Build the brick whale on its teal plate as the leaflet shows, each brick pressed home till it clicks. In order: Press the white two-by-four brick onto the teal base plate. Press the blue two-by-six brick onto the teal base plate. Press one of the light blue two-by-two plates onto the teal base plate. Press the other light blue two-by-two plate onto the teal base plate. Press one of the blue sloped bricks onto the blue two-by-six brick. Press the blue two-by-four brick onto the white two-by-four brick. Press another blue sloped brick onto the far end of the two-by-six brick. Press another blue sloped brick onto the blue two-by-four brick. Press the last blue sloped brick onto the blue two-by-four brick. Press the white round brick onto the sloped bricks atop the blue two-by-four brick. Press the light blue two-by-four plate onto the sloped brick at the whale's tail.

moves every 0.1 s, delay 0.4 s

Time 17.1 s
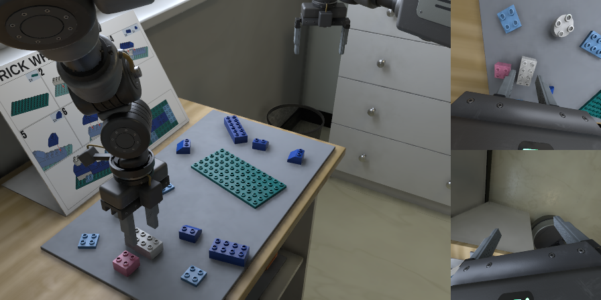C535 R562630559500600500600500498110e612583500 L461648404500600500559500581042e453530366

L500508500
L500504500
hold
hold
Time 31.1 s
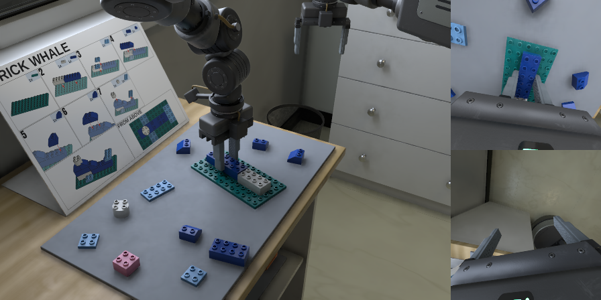C535 R562630559500600500600500498110e612584500 L498652460500600500572500569030e467545423

L500509499
L500502499
L500500499
hold
hold
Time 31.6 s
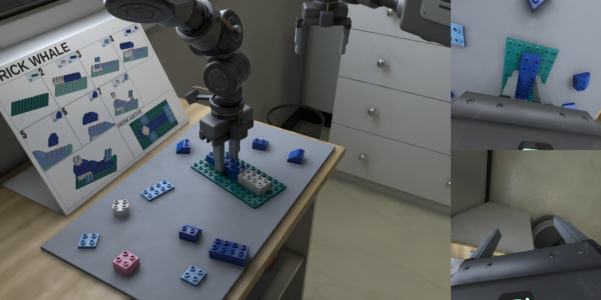C535 R562630558500600500600500498110e612584500 L498653460499600500572500569030e467545423

hold
L501500500
hold
L500501500
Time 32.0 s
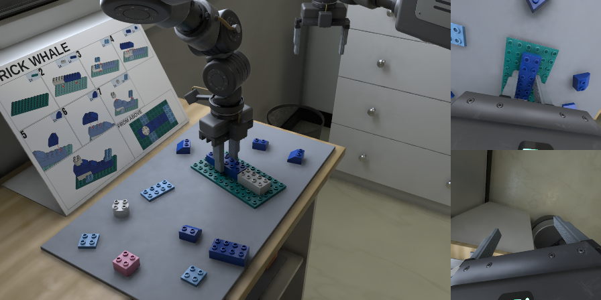C535 R562630559500600500600500498110e612584500 L498653460500600500572500569030e467545423

L500506500
L500511500
L500515500
L500519500
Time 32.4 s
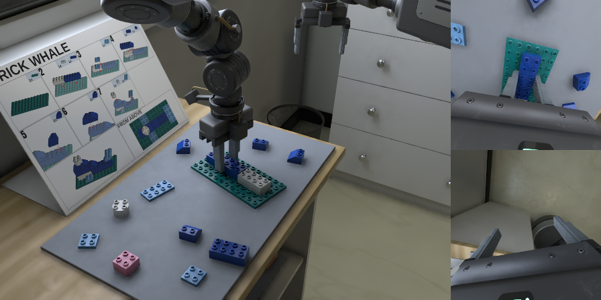C535 R562630559500600500600500498110e612584500 L498653460500600500572500570030e467545423

hold
hold
L500512499
L500505499
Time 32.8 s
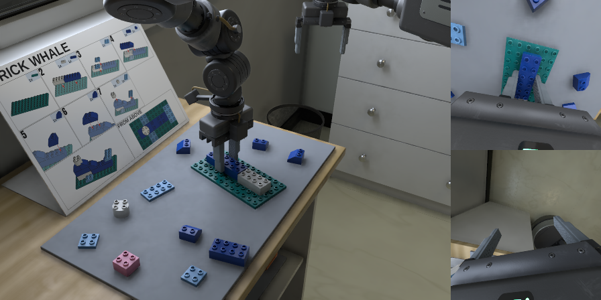C535 R562629558500600500600500498110e612584500 L498653460500600500572500570030e467546423

L500503500
hold
hold
R500500500
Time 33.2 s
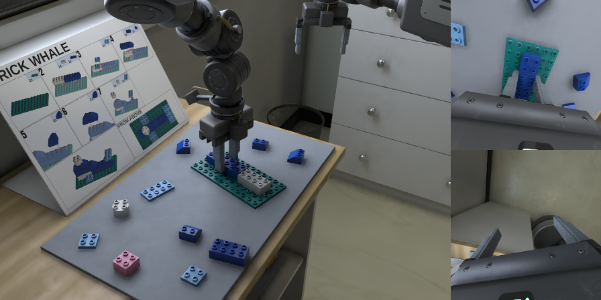C535 R562630558500600500600500498110e612584500 L498653460499600500572500570030e467546423

hold
L501506500
L501511500
L500516500
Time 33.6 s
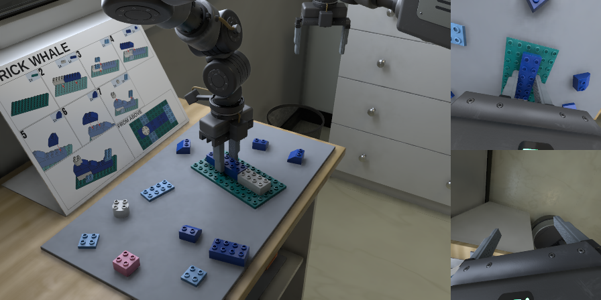C535 R562630559500600500600500498110e612584500 L498653460500600500572500570030e467546423

L500521500
L500524499
hold
L497503502
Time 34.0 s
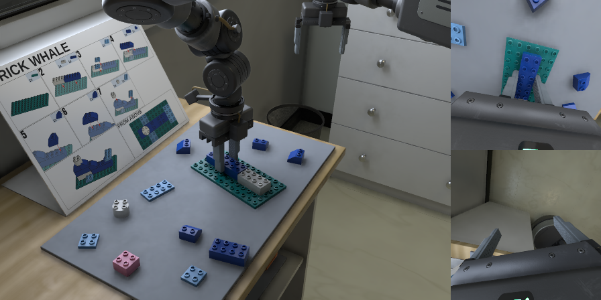C535 R562630559500600500600500498110e612584500 L498653460500600500572500570030e467546423

hold
hold
L499503501500500500500
hold
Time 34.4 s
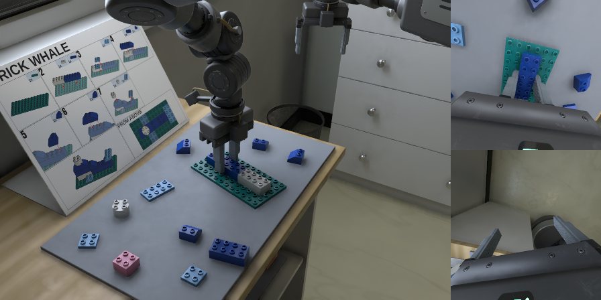C535 R562630558500600500600500498110e612584500 L498654460499600500572500570030e467546423

L499503500500500500515
hold
hold
L500503500
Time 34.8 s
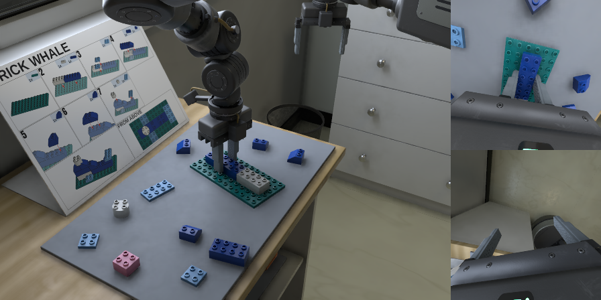C535 R562630559500600500600500498110e612584500 L497654461500600500572500570030e467546423

hold
hold
L500493500
L498484498
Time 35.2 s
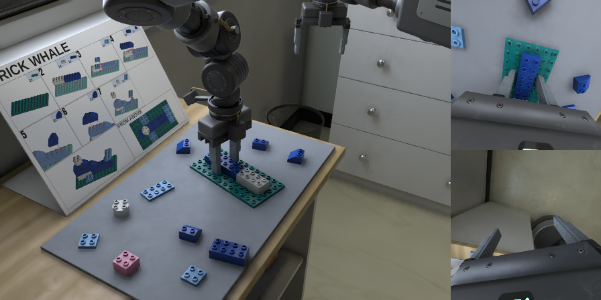C535 R562630559500600500600500498110e612584500 L497654461500600500572500570045e467546423

L488477490500497500500
L478478480500494500500
L466485470500489500500
L459494464500485500500
L456499461500483500500
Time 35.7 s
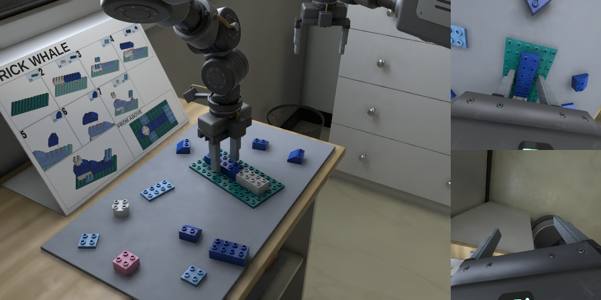C535 R562630559500600500600500498110e612584500 L497651461500600500572500570045e466544422

L456500461500482500500e485490453
L457500461500482500500e488489455
L456500461500482500500e491490456
L457500461500483500500e494492458
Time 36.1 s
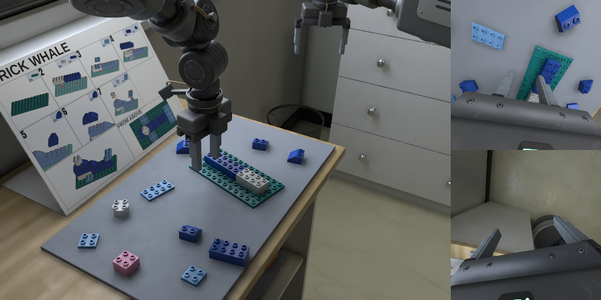C535 R562630559500600500600500498110e612584500 L485645450500600500562500579045e458539409

L456501461500483500500e496492461
L456501461500483500500
L456500461500482500500
L458500462500483500500
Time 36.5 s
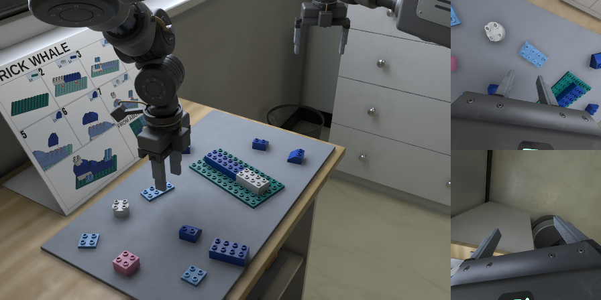C535 R562630559500600500600500498110e612584500 L467645435500600500540500591045e453535390

L460501465500485500500
L469505473500489500500
L478508481500494501500
L489509490500497501500
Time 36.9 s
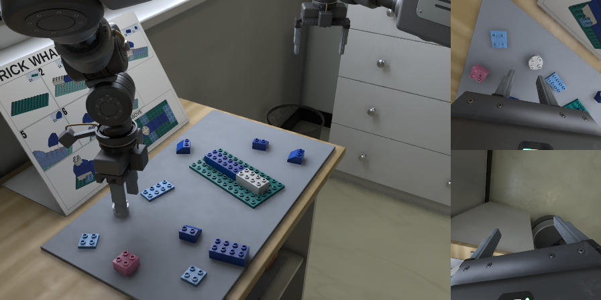C535 R562630559500600500600500498110e612583500 L450645419500600500517500598045e452532376

L496508496
L500505499
L500503500
hold
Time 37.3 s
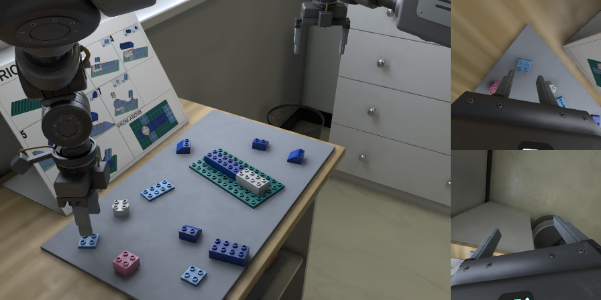C535 R562630559500600500600500498110e612583500 L437647408500600500501500600045e452532369

hold
hold
L501505501
L501511501500501500500
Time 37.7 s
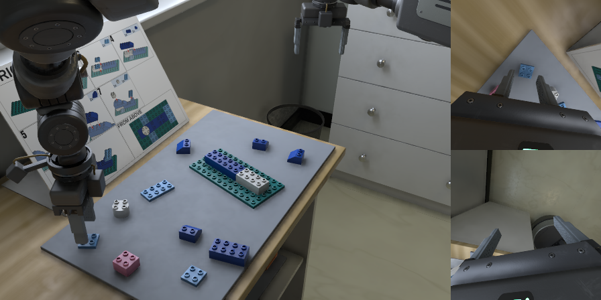C535 R562630559500600500600500498110e612583500 L435649407500600500500500600045e453533369

L500513500
L500511500
L500507500
L501504500
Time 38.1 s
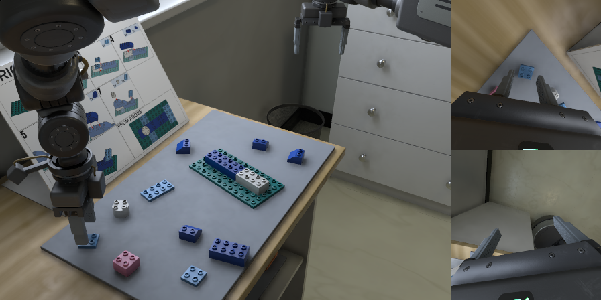C535 R562630559500600500600500498110e612583500 L436650407500600500500500600045e453534369

L500501500
hold
hold
L500500500500500499460
